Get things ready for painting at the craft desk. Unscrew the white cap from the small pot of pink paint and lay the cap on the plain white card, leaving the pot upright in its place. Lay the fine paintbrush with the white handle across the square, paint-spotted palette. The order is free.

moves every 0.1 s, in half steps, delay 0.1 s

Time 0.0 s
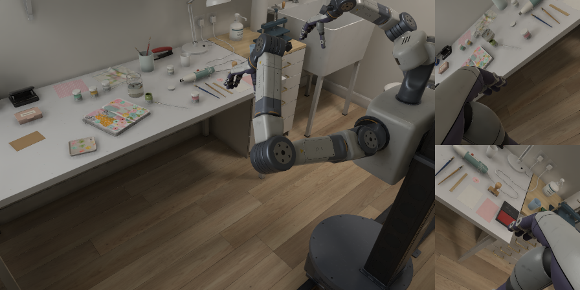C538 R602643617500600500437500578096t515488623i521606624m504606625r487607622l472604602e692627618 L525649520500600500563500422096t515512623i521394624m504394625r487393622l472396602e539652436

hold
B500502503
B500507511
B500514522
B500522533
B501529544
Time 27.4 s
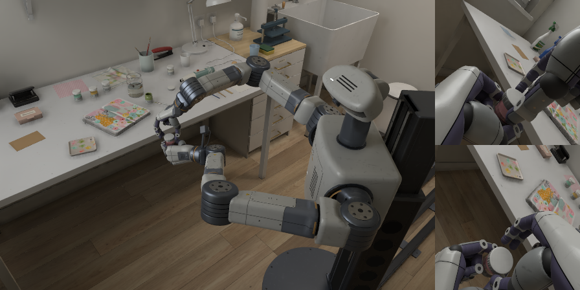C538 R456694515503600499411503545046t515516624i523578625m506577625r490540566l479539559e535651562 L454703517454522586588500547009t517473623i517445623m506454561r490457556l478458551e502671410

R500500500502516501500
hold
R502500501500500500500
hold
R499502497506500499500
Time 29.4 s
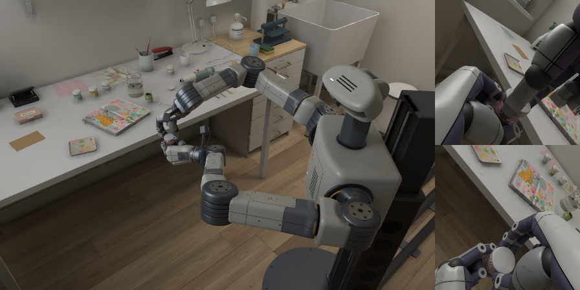C538 R456695514504600503417501556030t514521624i523567625m506566625r490540561l479540555e533651560 L454703517454522586588500547009t517473623i517445623m506454561r490457556l478458551e502671410

R500500500500498500500t504527492r500500497l500500498
R500500500500488500500
R500500500500480500500m500488495r500501498l500501498e514496512
R500500500500484500500
hold
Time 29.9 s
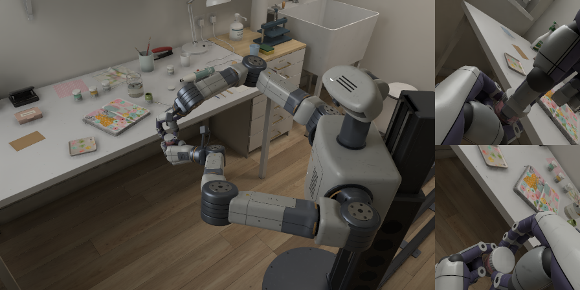C538 R456695514503600504412501548030t517521624i523567625m507565625r491540557l479541552e534650561 L454703517454522586588500547009t517473623i517445623m506454561r490457556l478458551e502671410

Rt501531490i498483494m499486494r499501499l500501499
Rt501535488i498481494m499484493
R500500500500498500500t502539484i498478492m499482491r499501499
R498500499500488500500t502540484r500502499
R497500501498480499500
R497500501498484499500
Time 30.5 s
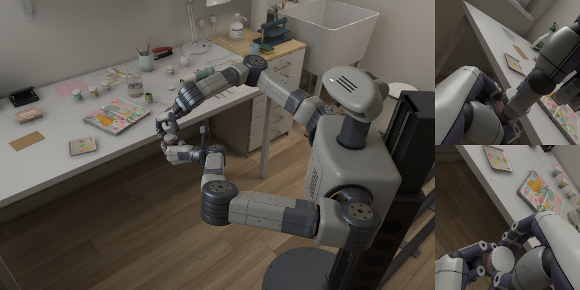C538 R456695514503600504410501543029t517522624i524567625m506565624r490542556l478542551e535650562 L454703517454522586588500547009t518473623i517445624m506454560r490457556l478458551e502671410

Rt501540483m499483492
hold
hold
R497500501500486500500t500542482i496477491m500482492
R497500501500478500500
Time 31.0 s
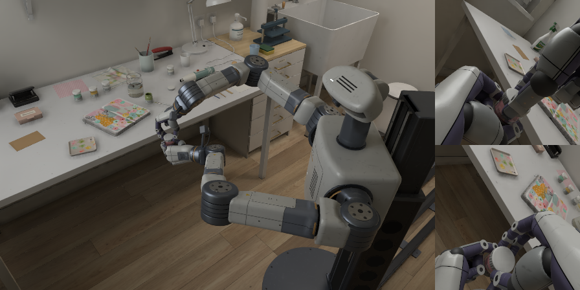C538 R456695514504600503407502537028t518522624i525567625m505564624r490543556l478542551e536651563 L454703517454522586588499547009t518473623i517444624m506454561r490457556l478458551e502671410

R497500501500484500500
R497500501500492500500
hold
Rt497543482
R499500502500498500500t497544481i497476491
R497500501500488500500t497545480i497476490 Lt498454475i508542470
